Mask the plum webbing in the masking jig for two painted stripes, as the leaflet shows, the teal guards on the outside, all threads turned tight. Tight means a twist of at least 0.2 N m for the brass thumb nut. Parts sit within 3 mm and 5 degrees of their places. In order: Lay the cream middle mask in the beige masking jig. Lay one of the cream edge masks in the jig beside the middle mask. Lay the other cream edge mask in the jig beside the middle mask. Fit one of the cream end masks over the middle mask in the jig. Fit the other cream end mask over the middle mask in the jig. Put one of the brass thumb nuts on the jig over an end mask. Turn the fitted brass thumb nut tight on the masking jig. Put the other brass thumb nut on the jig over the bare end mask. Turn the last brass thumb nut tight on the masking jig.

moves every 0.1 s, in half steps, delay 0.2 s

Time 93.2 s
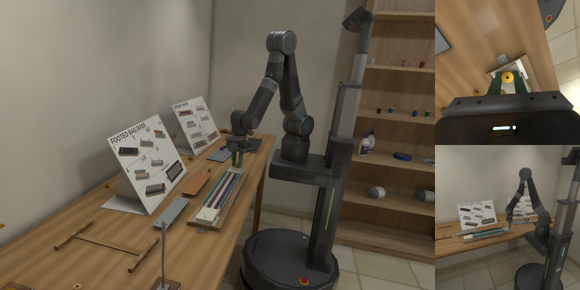C518 R530631579500600500578500438025e568489587

R502500500500492500500
R502500500500454500500
R502500502500412500500
R502498502500392500500
R500498502498390500500
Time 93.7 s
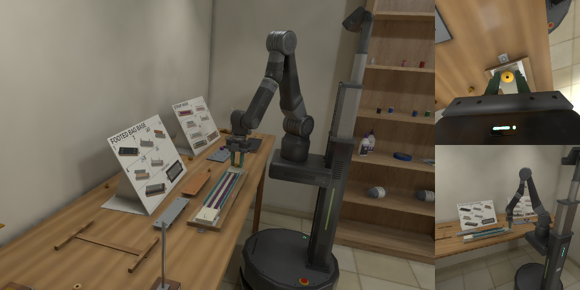C518 R530631579500600500590500457033e568489587

R500500502498390500500
R500500502500390500500
R502498502500388500500
R502498500500388500500
R502500502500388500500
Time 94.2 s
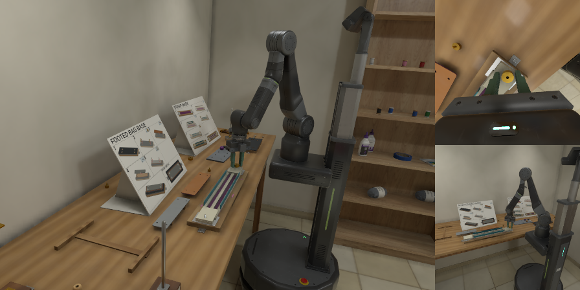C518 R530631579500600500584500555033e568489587

R502500502500390500500
R500498502500390500500
R500498500500388500500
R500500500500388500500
R502500502500390500500
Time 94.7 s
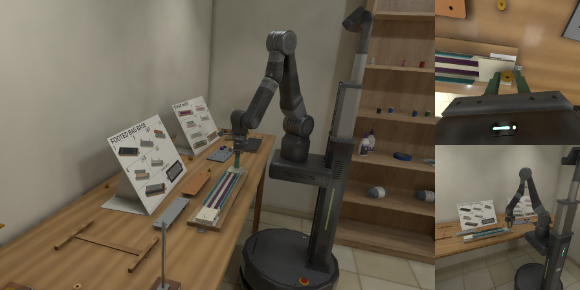C518 R530631579500600500507500600033e568488587

R502498502500390500500
R502498502500388500500
R500500502500388500500
R500500502500390500500
R500500502500390500500
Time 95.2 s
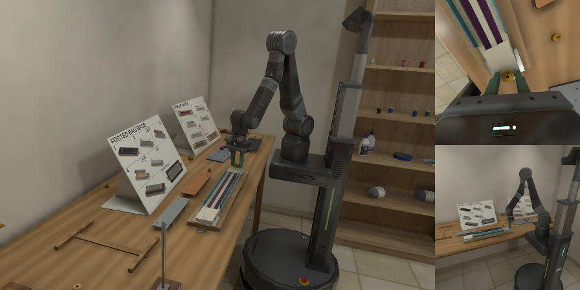C518 R530631579500600500412500548033e568488587

R502498500500388500500
R502498500500388500500
R502498502500390502500
R500500502500390502500
R500500502500388500500
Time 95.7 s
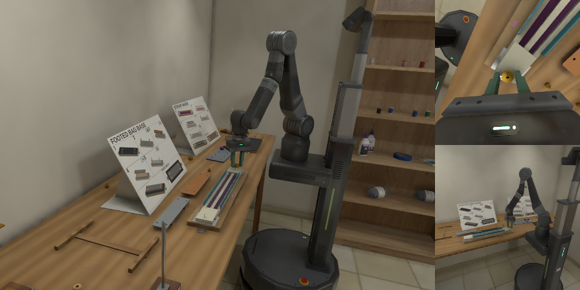C518 R530631579500600500414500450033e568488587

R500500502500388500500
R502498502500390500500
R502498502500390500500
R500498500500396500500
R500500500500434500500
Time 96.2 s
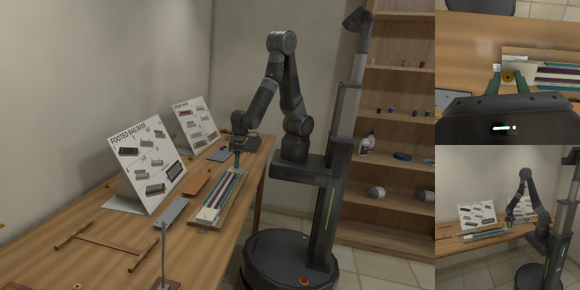C518 R530631579500600500498500400033e568488587

R502500502500476500500
hold
R500498502500500500467
hold
hold
hold
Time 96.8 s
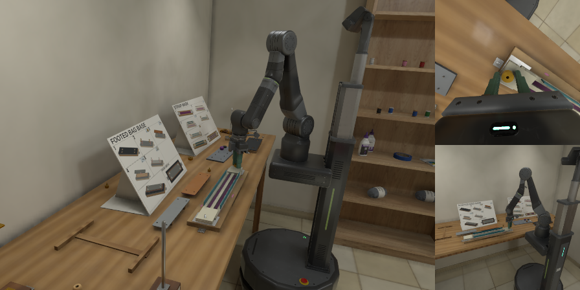C518 R530631579500600500537500407033e568488587

R502500502
hold
R502500502500508500500
R502500502500546500500
R502500502500586500500
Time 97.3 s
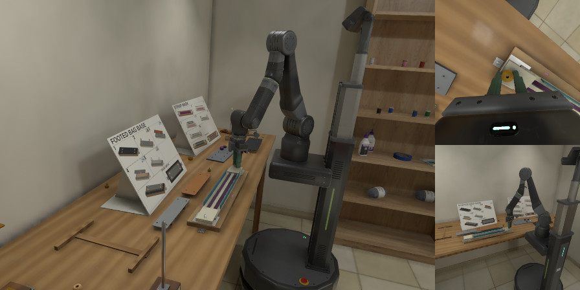C518 R530631579500600500537500407025e568488587

R502500502500608500500
R502500502500612500500
R502500502500610500500
R502500502500610500500
R502500502500612500500
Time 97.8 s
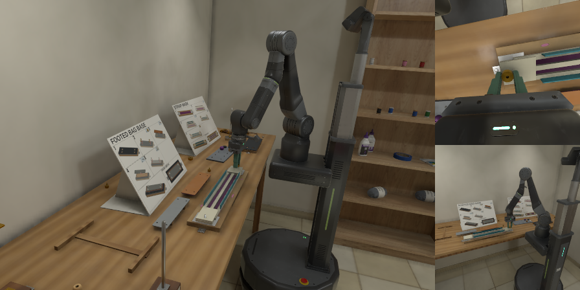C518 R530631579500600500465500406025e568488587

R502500502500612500500
R502500502500612502500
R502500502500612502500
R502500502500610500500
R502500502500610500500
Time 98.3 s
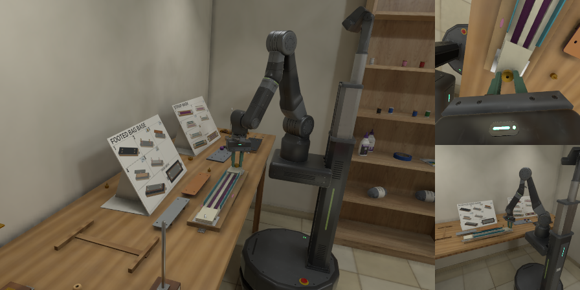C518 R530631579500600500402500482025e568488587

R500500502500612500500
R500500502500612500500
R500500502500610500500
R500500502500610500500
R500500502500612502500
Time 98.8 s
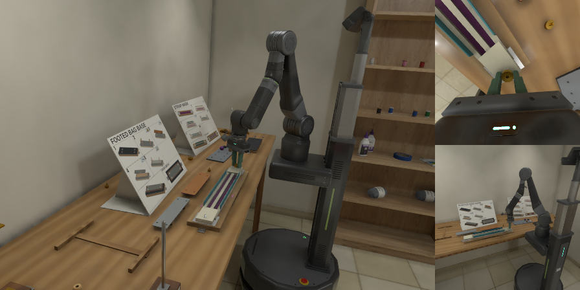C518 R530631579500600500441500581025e567489587

R500500502500612502500
R500500502500612500500
R500500502500612500500
R500500502500610500500
R500500502500610500500
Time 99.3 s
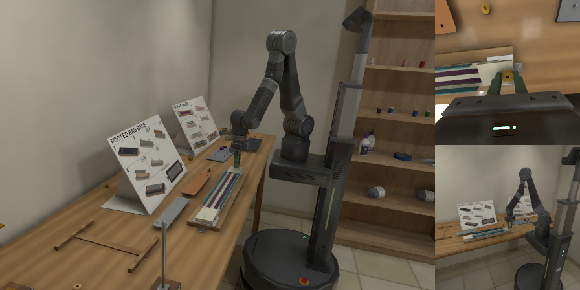C518 R530632579500600500540500592025e568489587

R500500502500612500500
R500500502500612500500
R500500502500610500500
R502500502500610500500
R502500502500612500500
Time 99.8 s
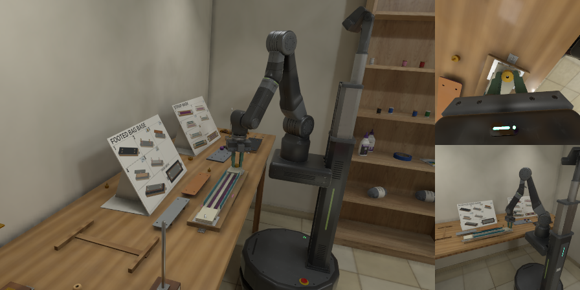C518 R530632579500600500599500514025e567489587

R502500502500604500500
R502500502500566500500
hold
R502500502500504500500
hold
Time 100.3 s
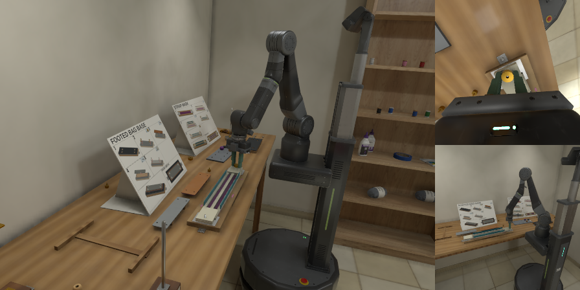C518 R530632579500600500580500439025e567489587

hold
R502500502500500500510
R502500502500500500508
hold
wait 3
R500498502500492500500
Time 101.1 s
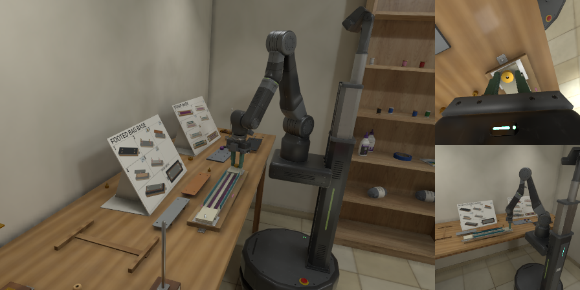C518 R530632579500600500578500438033e567489587

R500498502500454500500
R500498502500414500500
R500500500500394500500
R502500500500388500500
R502500502500388500500
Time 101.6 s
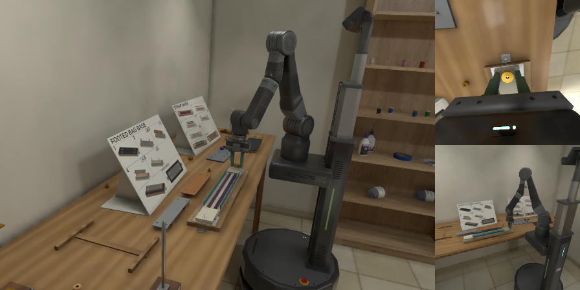C518 R530632579500600500594500466033e567489587

R502498502500390500500
R500498502500390500500
R500498502500388500500
R500500502500388500500
R502500502500388500500
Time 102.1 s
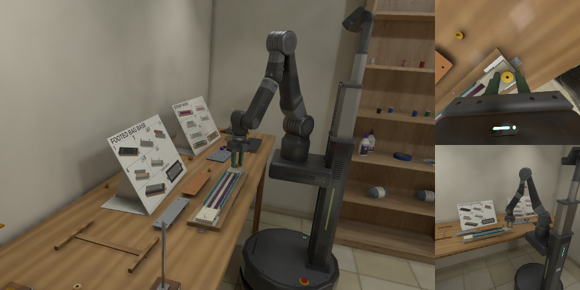C518 R530632579500600500571500571033e568489587

R502500500500390500500
R500498500500390500500
R500498502500388500500
R502500502500388500500
R502500502500390500500
